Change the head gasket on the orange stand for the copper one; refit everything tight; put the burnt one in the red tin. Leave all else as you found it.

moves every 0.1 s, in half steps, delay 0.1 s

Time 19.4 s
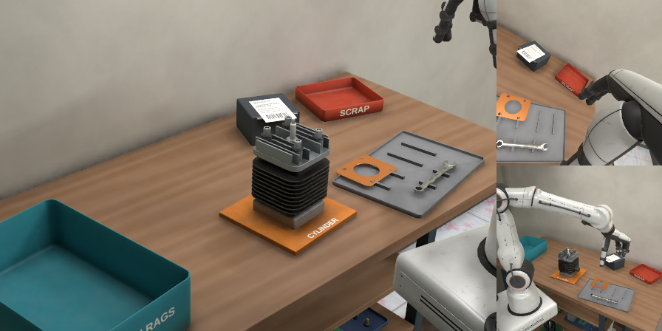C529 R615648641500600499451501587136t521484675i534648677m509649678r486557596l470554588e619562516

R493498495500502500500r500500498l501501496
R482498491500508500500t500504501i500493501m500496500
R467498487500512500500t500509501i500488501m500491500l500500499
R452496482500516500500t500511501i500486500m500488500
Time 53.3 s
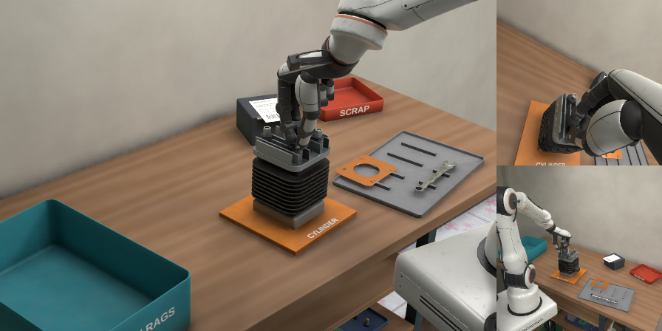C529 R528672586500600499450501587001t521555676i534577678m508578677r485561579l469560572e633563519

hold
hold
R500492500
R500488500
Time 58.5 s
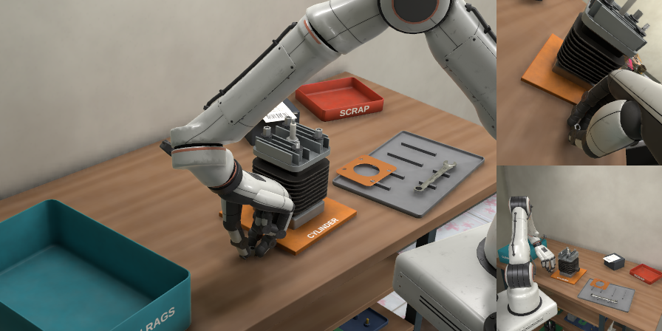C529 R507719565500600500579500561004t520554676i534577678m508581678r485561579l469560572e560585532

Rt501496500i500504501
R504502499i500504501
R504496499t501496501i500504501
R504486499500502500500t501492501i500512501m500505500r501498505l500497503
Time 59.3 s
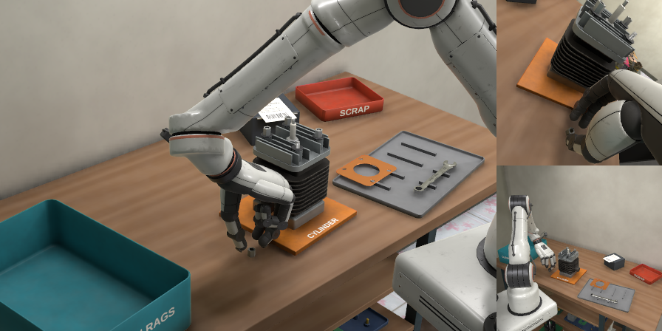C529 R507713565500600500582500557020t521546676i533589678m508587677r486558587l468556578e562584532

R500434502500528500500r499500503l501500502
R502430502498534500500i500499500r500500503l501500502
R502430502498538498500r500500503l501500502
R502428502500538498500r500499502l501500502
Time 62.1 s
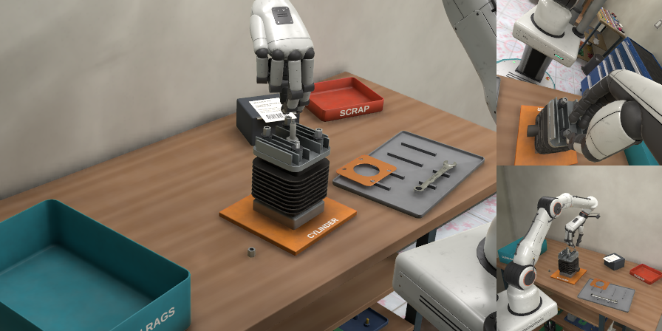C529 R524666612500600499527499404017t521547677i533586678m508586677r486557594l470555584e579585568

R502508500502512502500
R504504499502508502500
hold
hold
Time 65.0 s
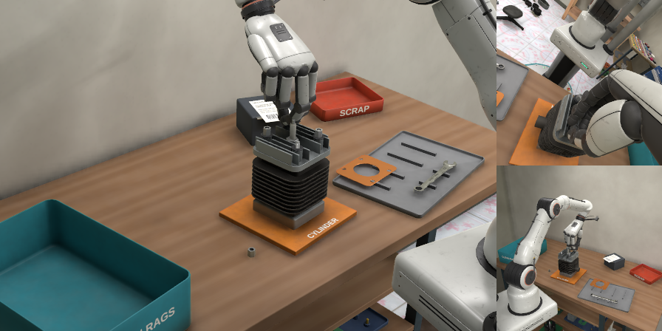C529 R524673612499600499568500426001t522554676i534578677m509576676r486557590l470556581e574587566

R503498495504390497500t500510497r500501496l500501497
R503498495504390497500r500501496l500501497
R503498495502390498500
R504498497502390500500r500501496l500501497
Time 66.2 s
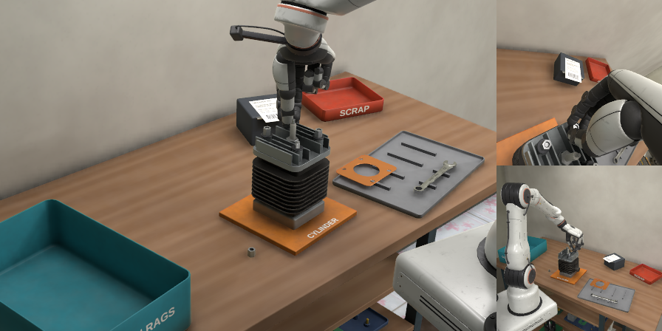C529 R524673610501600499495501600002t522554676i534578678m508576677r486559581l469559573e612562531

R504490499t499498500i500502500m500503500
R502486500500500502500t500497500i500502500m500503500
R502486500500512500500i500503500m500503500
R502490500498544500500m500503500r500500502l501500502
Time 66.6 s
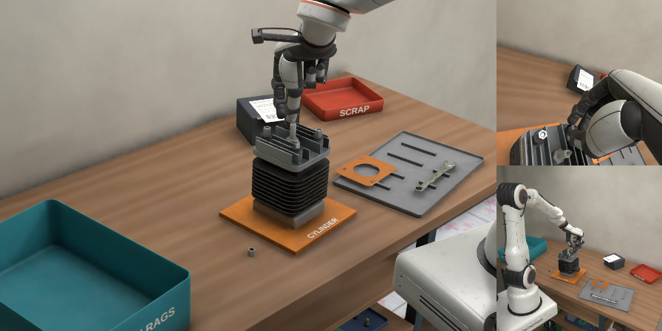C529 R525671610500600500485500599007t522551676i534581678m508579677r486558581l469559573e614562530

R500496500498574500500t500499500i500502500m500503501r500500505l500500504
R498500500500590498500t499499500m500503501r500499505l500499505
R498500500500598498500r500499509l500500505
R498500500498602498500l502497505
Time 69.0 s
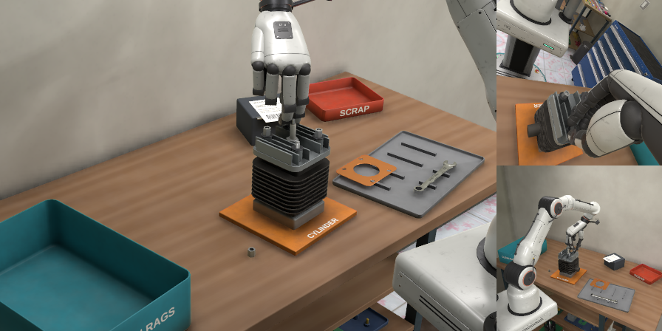C529 R524673612500600499514499401002t521554676i534577678m509579678r486557591l470556582e581584569

R502500500500472500500t501508498i499495498m500495498r500501496
R502500500502448500500t501507498r500501496l500501497
R502498498502424500500t501509497r500501496l500501497
R502500498502408500500t501509497i498494498r500501496l500501497
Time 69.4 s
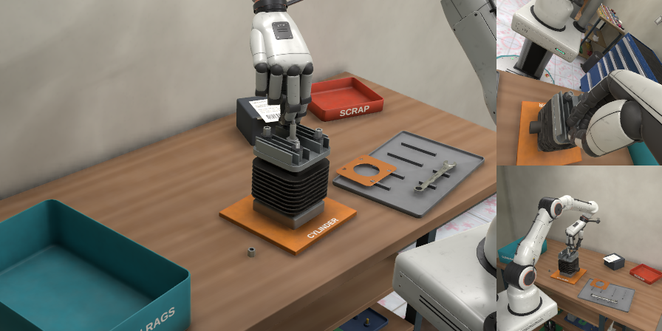C529 R524673612499600499540500408000t522554676i534576678m509575677r486558586l470558577e576586568

R502500498502398498500t501511496i498493497r500501496l500501497
R501498496504394497500t501511497i498494498m500497499r500501497l500501497
R501498496504396497500r499501497l500501497
R503498495504392499500r499502498
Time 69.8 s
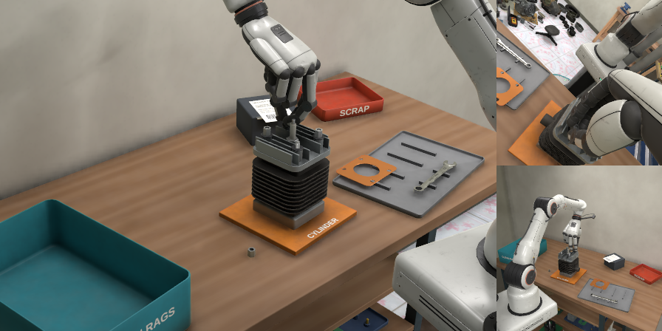C529 R524673612499600499588500452000t521554676i534576678m509576677r486559581l469559574e573585562

R503498495502394500500
R503498495502396500500
R503498495504396499500
R503498495504394499500
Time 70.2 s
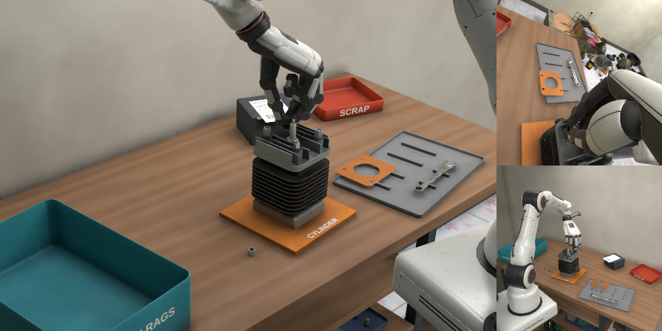C529 R524673611499600498592501539001t522554677i534576678m509576677r485560580l469559572e583572545

R506498497502396500500
R506496497502394502500
R506498497503398504500
R506498497503404504500t500508497i499495498m500498499
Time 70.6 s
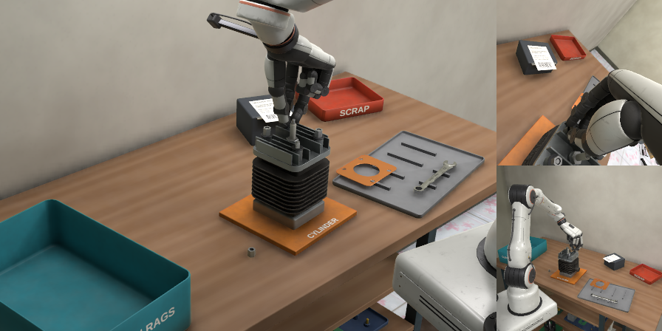C529 R524673611501600499545501589001t522554677i534576678m509576677r485560580l469559572e597566537

R506496497502420502500t500503499i500498499m500499499
R506496499502444502500t500499500i500501500m500501500
R504492499501472504500t500498500m500501500
R504490499t500498500i499501500m500502500
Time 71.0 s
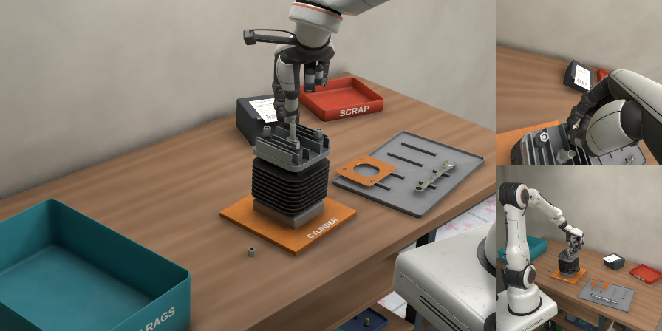C529 R524673610501600499487501599002t522554676i535577678m509577677r485560580l469559572e612562531

R502486500t500497500i499501500m500502500
R502486500500508500500t500496500i500506499m500505500r500499502l500499502
R502490500500538500500i499506499m500505500r501496504
R500496500500570500500i500505499r500498508l501497507
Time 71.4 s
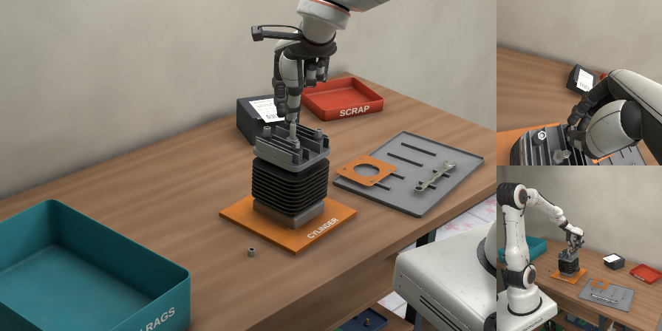C529 R525671610500600499486501599008t522550676i534580678m509580677r486560580l469559572e614562529

R498500500500588500500i500501500r500499506l501499504
R498500500498596498500r500500504l501498508
R498500500498602498500r500500503l501499506
R498500500497606496500r500500503
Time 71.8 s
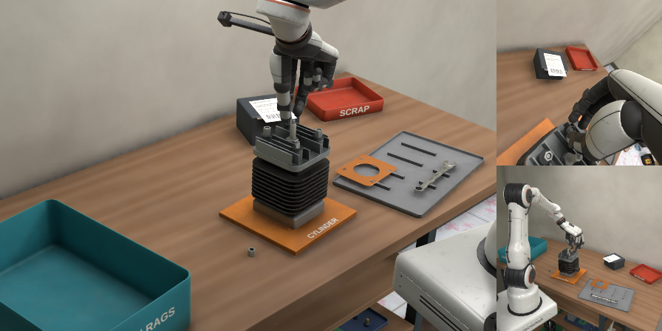C529 R524670611499600500554501584014t522549676i534584678m509584677r486557588l469556580e594567538

R500500500497608496500r500500503
R500500502498610498500r500500503l501500501
R503500504496610499500r500500503
R503500504496608501500
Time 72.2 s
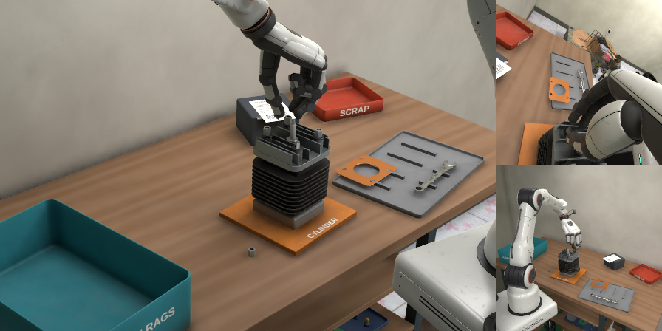C529 R524669611500600501598500519014t522549676i534584678m509584677r486557592l470556584e577578551

R503500504498608500500
R504498501496608501500r500500501
R505498503496606501500
R505498503498602500500
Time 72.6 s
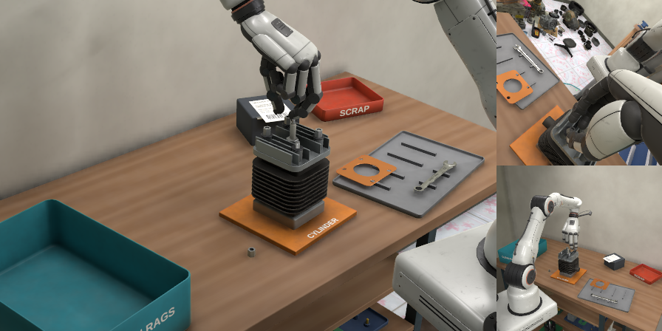C529 R524669611500600500581500441014t522549676i534584678m509584677r486557593l470556584e573586564

R506498501498596502500
R506498501499590504500
R506506501499570504500t500504500i500496500m500496500
R504520499499540504500
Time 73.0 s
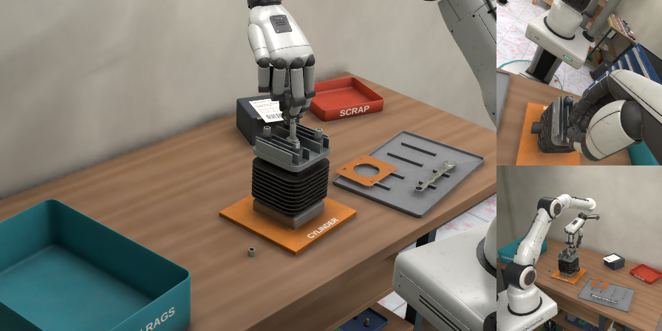C529 R524670612501600500525500403014t522549676i534584678m509584677r486557594l470556584e580584569

R502520500499516504500t500504500i500495500
R502510500t499504500i500495500m500501500
R502502500500500502500t499499500i500495500
Ri500495500
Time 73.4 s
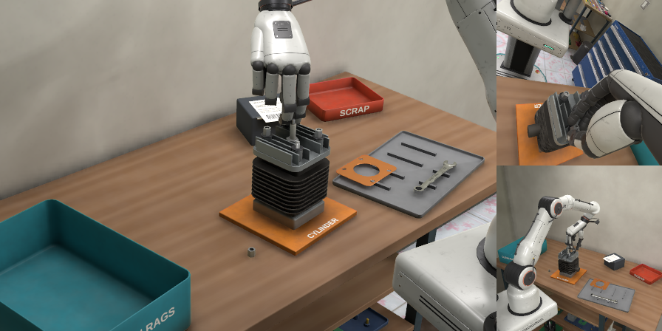C529 R524673612500600500514500401005t522553677i534578678m509581677r486557594l470556584e581584569

Rt500502499i499499499m500499500
R502498500500486500500t501507498i499498498m500497499r500500497l500500498
R502498500500464500500t501508498r500500496l500500496
R502500500500440500500t500505499i499498499r500500496l501500496
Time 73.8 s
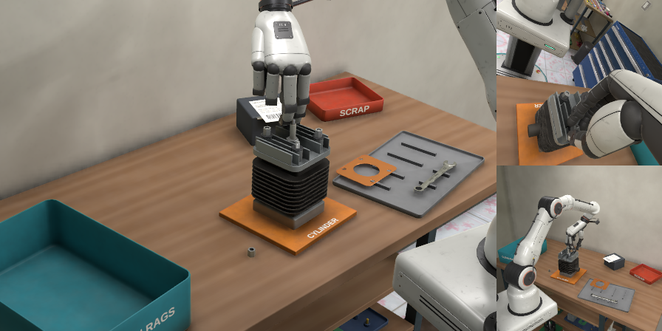C529 R524673612500600499521499402003t522554676i534577678m509580677r486557592l470556583e579585569

R504500497502420500500t500505499i499496499m500501501r500500496l501501496
R503500495502404500500t499507498i498494498r500500496l501501496
R501500496504396499500t500508498m500502501r500500496
R501500496504394497500t500510497m500499500r500501496l500501497
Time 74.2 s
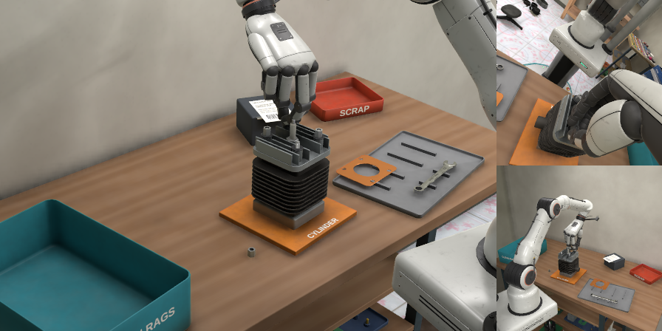C529 R524673612499600499567500426002t521554676i534576677m508578677r486557588l470557579e574587566

R501498494504394497500t501510497m500498499r500501496l500501497
R503498493504394497500r499501496l500501497
R503498495502394498500r499501497l500501497
R503498495502394500500r499501497
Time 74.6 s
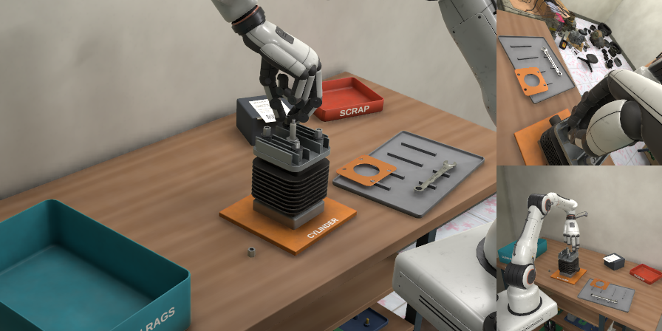C529 R524673611499600499600501505001t521554676i533576677m508578677r486558582l470558574e577578551

R505498495502394500500
R505498495504394499500r500502499l500501499
R505498495504394501500
R508496497502396502500
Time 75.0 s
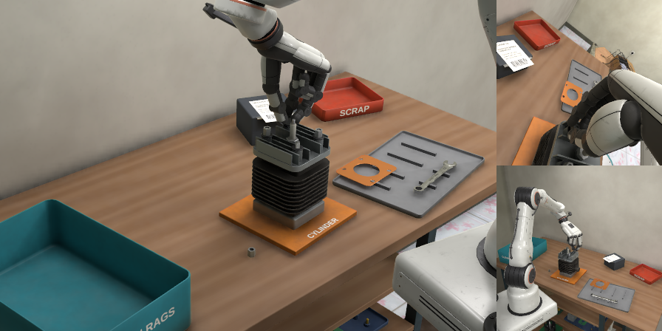C529 R524673611500600499566500575001t521555676i533576677m508579677r486559580l469559572e593567539

R508496497502396502500r499502499
R508496499502408502500t500506498i500497499m500499499r500501499
R508496499503428504500t500501500i500499500m500499500r500499500
R506494499503450504500t500499500i500501500m500501500
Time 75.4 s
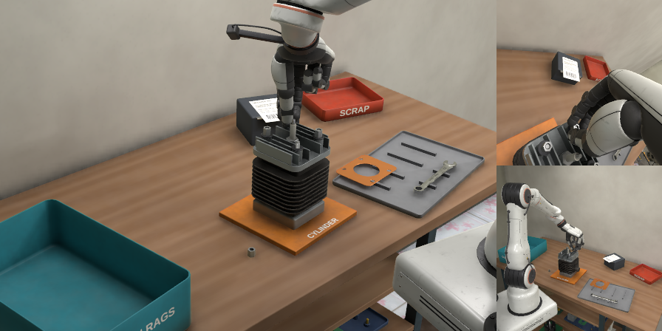C529 R524673610501600499506501600001t521555676i533577677m508579677r486561580l469560572e607563533

R506492499t500498500i499501500m500502500
R504488501t500498500i499502500m500502500
R502488500t500497500i499501499m500503500
R502488500498514500500i500501499m500501500
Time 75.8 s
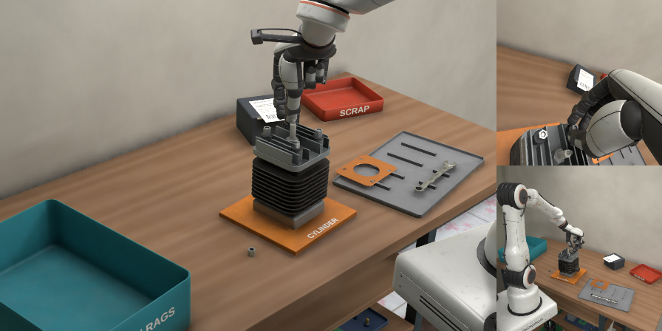C529 R524672611500600500484500599006t521552676i533580678m508581677r486559580l469559572e614562529

R502492500498546500500
R498496500500576500500t500499500i500502500m500501500r500499503l501498503
R498500500500594500500t500499500i500503501r500499506l500498505
R498500500498600498500m500502501r500499505l501497508
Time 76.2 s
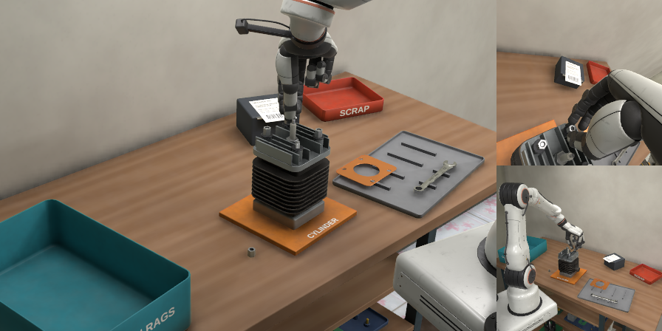C529 R524670611499600500524500597010t521550676i533581677m508582677r486559582l469558574e603564534

R498500500498604498500r500499509l501498507
R498500502497608496500l500500504
R500500502497610496500r500499506l501500502
R502500502498610498500l501500503
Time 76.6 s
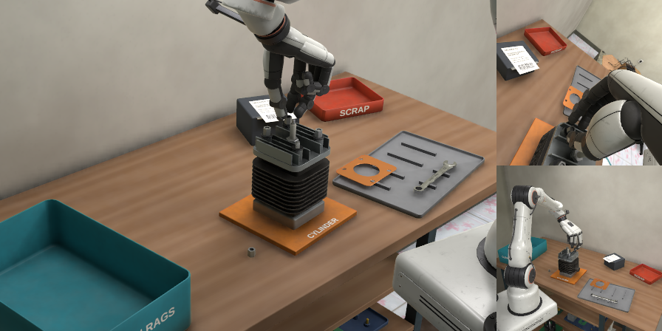C529 R524670611499600500580501560012t521550676i533583678m508584678r486557590l469556581e588570542

R503500504496608499500t500499500r500500502l501500502
R503500504496610501500l500500502
R503500504498610500500
R505498503498608500500l500499501
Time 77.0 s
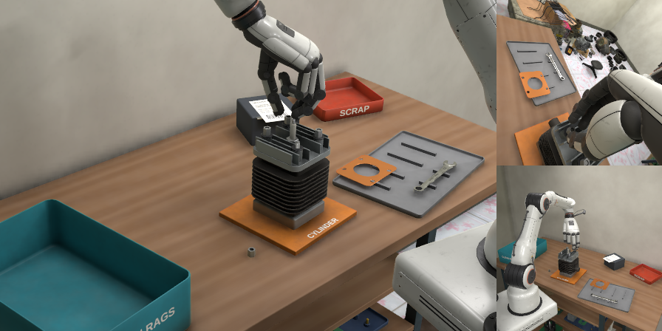C529 R524669611500600501596500472013t521549676i533583678m508584678r486557594l470556584e573583559

R505498503496604501500
R506498501496602503500
R506498501498596502500
R506498501498588502500t500502500i500498500m501498500
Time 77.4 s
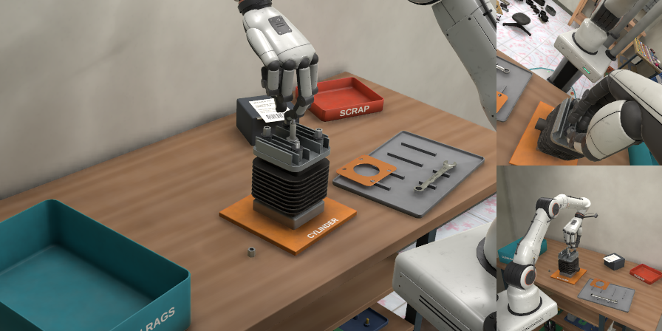C529 R524670612501600500557500418013t521549676i533583678m508584678r486557594l469555585e575586567

R504510499498560502500t500504500i500495500m500495500
R504522501499530504500t500504500m500495500
R502518500499512504500t500504500i500495500m500495500
Rt500504500i500495500m501500500
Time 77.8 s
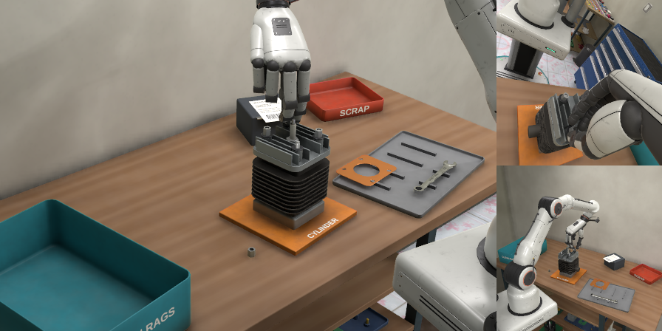C529 R524672612501600499515499401006t521552676i533579678m509580678r486557594l469555585e581584569

Rt500499500i500499500m500499500
Rt501503499i500498499m500498499r500500499l501500499
Rt501508497i499497498m499495497r500500496l501501497
Rt501511497i499495498m500494497l501501496
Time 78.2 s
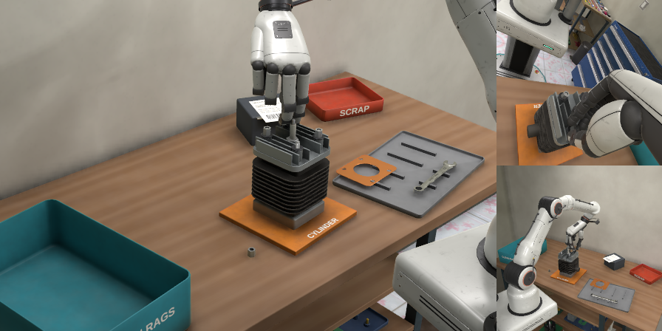C529 R524673612500600499514499401005t521552677i534578678m509579678r486557594l470555584e581584569

R504498499500490500500t501510497r500500496l501501496
R504498499500470500500t501508498m500496499r500500496l501501496
R502498500502444500500t501506498i499497499r500500496
R502498498502422500500t501507498r500501496l500501497
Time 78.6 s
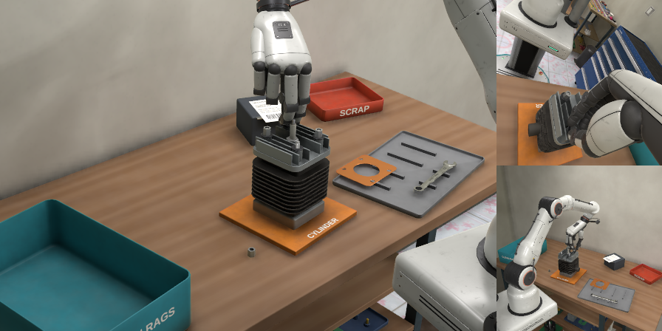C529 R524673612500600499523499403001t521554676i534577678m509578677r486557589l470557580e580585570

R502500498502406500500t501508497i499495498r499501496l500501497
R501500496502398500500t500510497i499494498r499501496l500501497
R501498496504398497500r499501496l500501497
R501498496504396497500r500501497l500501497
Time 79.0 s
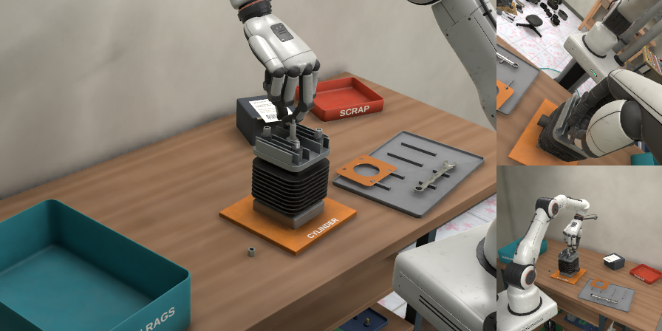C529 R524673612498600499579501438001t522554676i534577678m509577677r486558584l470558576e573586564

R501498496502396498500r500502497
R503498495502396500500
R503498495504396499500
R503498495504394499500r499502499
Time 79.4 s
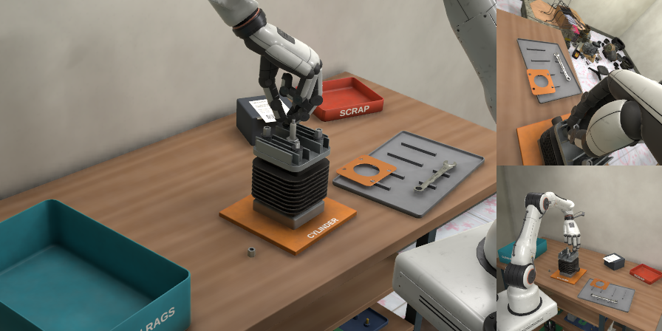C529 R524673611499600499598501522001t522554676i534576678m509577677r486560580l469559573e579575548

R503498495502394502500
R506496497502396502500
R506496497502398502500
R506496497502400502500
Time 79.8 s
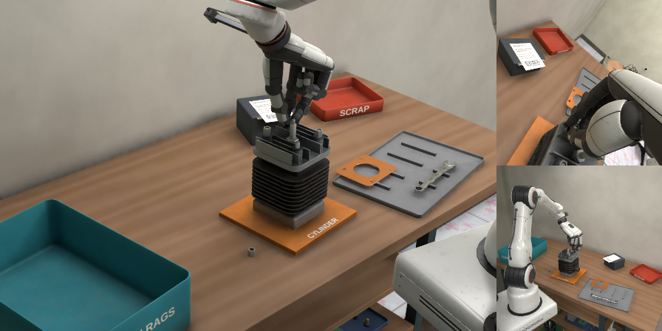C529 R524673611501600499560501580001t522554676i534576678m509577677r485561579l469559572e593567539

R506496497501402504500t500507498i499497499m500498499
R506496497501422504500t500502500i500499500m500499500
R506494499503446504500t500499500i500501500m500501500
R504492499501474504500t500498500m500501500
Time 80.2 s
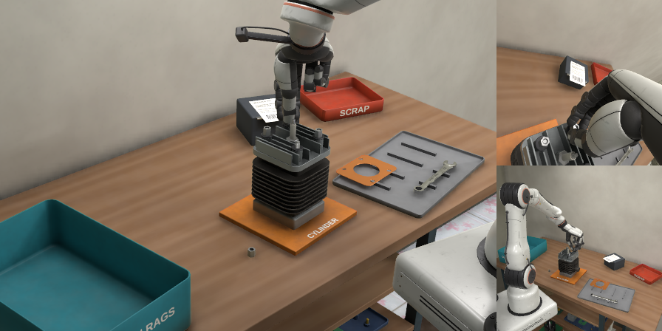C529 R524673611502600499490501600002t522554677i534578678m509577678r485561579l469559572e612562530

R504490499t500498499i500501499m500502499
R502488500t500497500i499501500m500503500
R502488500500510502500i499503500m500504500
R502492500500542502500
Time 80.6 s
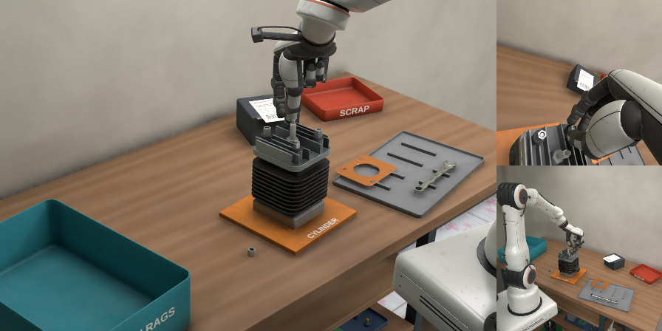C529 R525671611500600499484501599007t522551676i534580678m509580677r485561579l469559572e614562530

R500496498500572500500i500504500m500503500r500500504l500500504
R498500498498590498500t500499500r500499506l500499505
R498500500498600498500r501497510l500497508
R498500500498604498500r500498506l501498505
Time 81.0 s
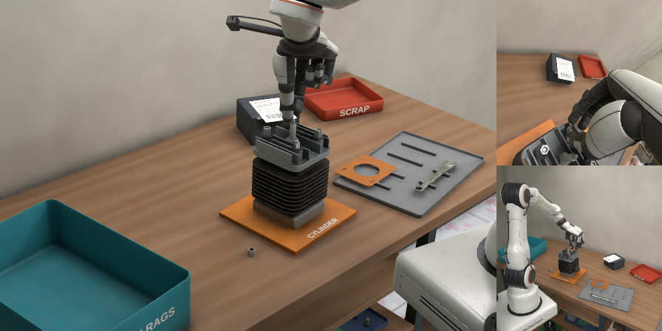C529 R524670611499600500529501596012t522550676i534583678m509583677r485561583l469559576e604564534

R498500502498608498500r500500504l501500504
R500502502498608498500r500500503l501500502
R502502502498610498500t499500500r500500503l500500502
R502502502496610499500
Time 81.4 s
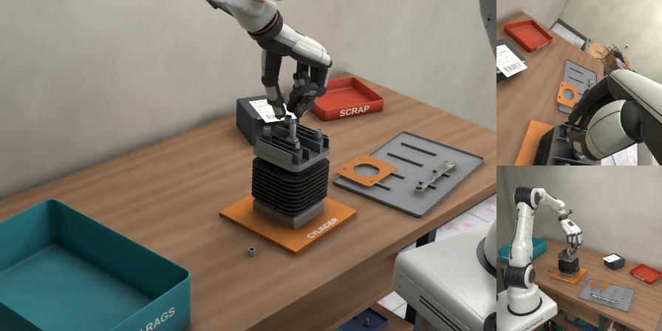C529 R524669611499600501593501537013t522549676i534584678m509584677r486559591l469557582e580575548

R503500504496610499500r500499502l501499502
R503500504496610501500
R504500501496608501500
R504498501496606501500r500499501
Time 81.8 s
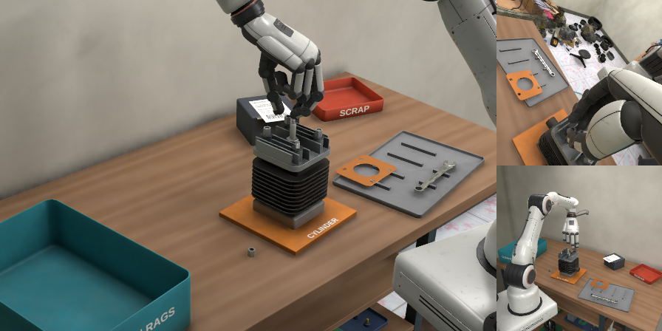C529 R524669611500600501594500467013t521549676i534584678m509584677r486558593l470556584e573583559

R505498503498600502500
R506498501498596502500
R506498501498590502500i500498499
R504506501498568502500t500504500i500494499m500496500
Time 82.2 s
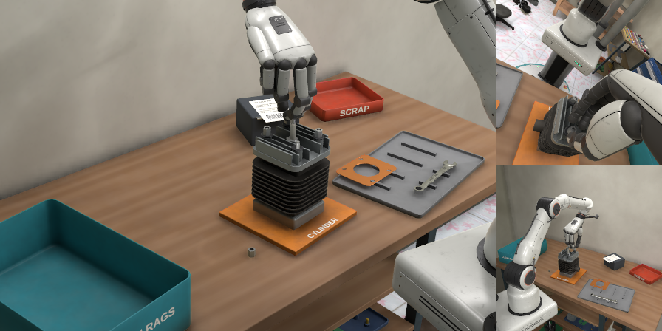C529 R524669612501600500538500407013t521549676i534584678m509583677r486557594l470556584e579585569

R504520499499536504500i500495500
R502518500499514504500t500504500m500496500
R502508500t500504500i500496500m500501500
Rt500499500i500495500
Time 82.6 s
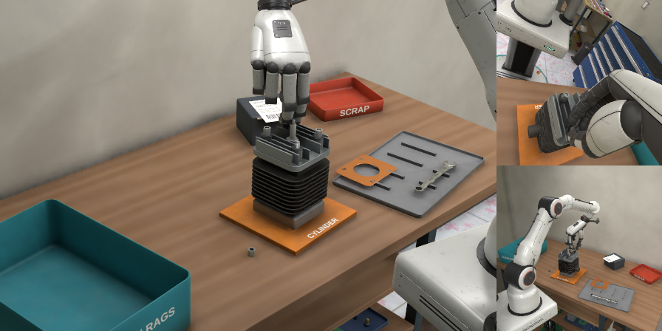C529 R524673612501600500514499401006t521552677i534579678m509581678r486557594l470556584e581584569

Rt500501500i500499500m500499500
Rt501505498i499499499m500496499r500500498l500500499
R502500500500484502500t501507498i499498498r500500496l501500496
R502500500500462502500r500500496
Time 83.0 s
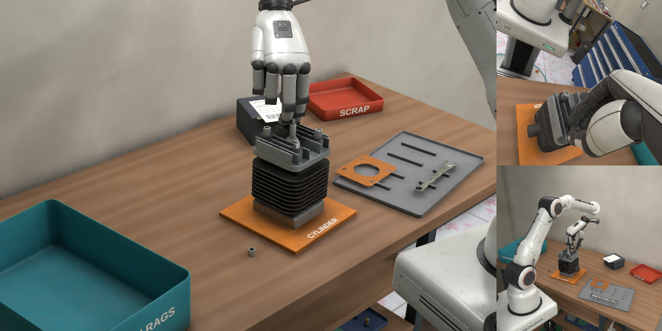C529 R524673612500600499514499401004t521553677i534577678m509581678r486557594l470556584e581584569

R502498498500436500500t500506498i499496498m500496498r500500496l501501496
R502498498502418498500t500507498r500500496l501501496
R501500496504404497500t500509497i498495498r500500496
R501498496504398499500r500501496l500501497
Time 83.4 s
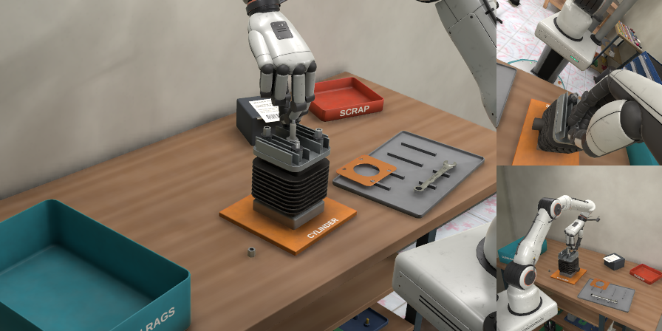C529 R524673612499600499561500421001t521555676i534577677m509578677r486557587l470557578e574587566

R501498496502396498500r500501496l500501497
R503498495502396498500r500501496l500501497
R503498495504394497500r499501496l500501497
R503496495504394499500
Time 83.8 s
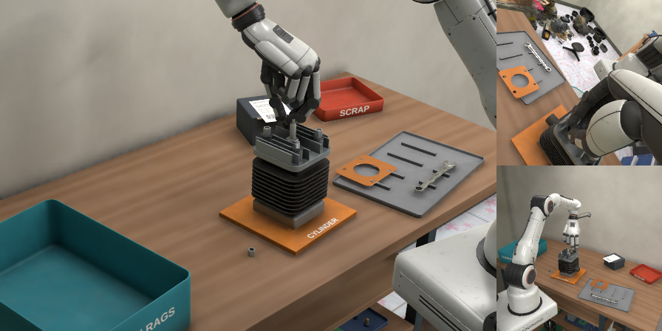C529 R523673612499600499598501478001t521555676i533577677m509578676r486557583l470558575e573582558

R503496495502394500500
R505496495502394500500r500502499l500501499
R505496495504396499500
R505496495504394501500
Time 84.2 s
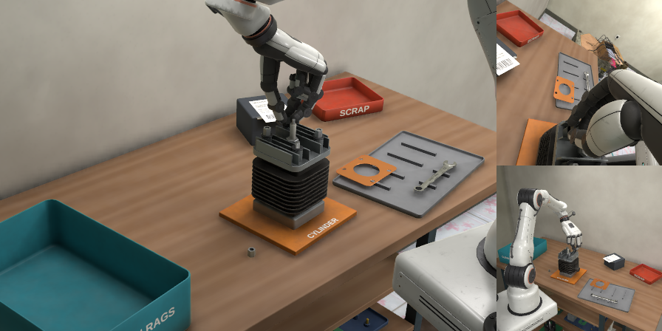C529 R524673611500600498578501562001t521554676i533577677m509578676r486559580l469559573e589569541

R508496497502396502500r499502499
R508496497503400504500
R508496499503410504500t500505499i500498500m500499500r500501499
R506496499503430504500t500501500i500499500m500499500r501499500
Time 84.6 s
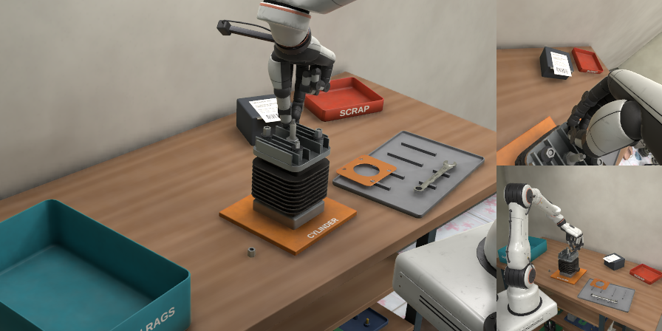C529 R524673611501600499520501598001t521555676i533577677m509578676r485561580l469559572e604564534

R506494499500454502500t500499500i500501500m500501500
R504490499t500498500m500502500
R502488500t500497499i499502499m500503499
R502486500t500498500
